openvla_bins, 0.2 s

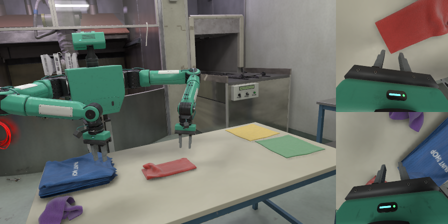R -297 202 985, 8 97 24, -94 -1 34, 36. L 95 187 1245, 0 98 21, -98 -5 21, 40. Base. Camera 1383, -7 -97 -23

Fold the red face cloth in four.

110 135 106 126 103 122 83 130 136 126 128 98 125 92 128 128 128
